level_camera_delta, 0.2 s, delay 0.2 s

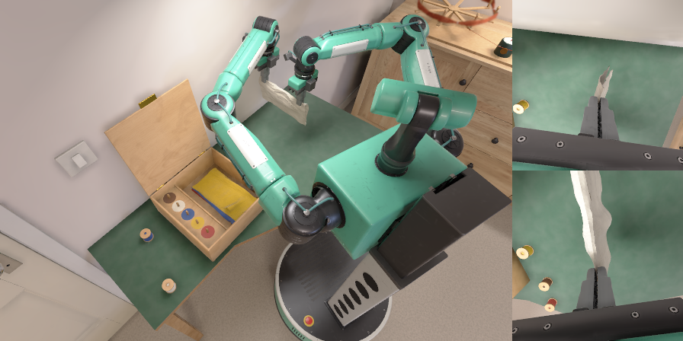R 151 757 850, 0 100 0, 71 0 70, 2. L 21 757 987, 0 100 0, 71 0 70, 2. Base. Camera 1019, -2 82 58, 100 2 0

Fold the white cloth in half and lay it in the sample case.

R500500500500500500498 L500500500500500500498 B454587513
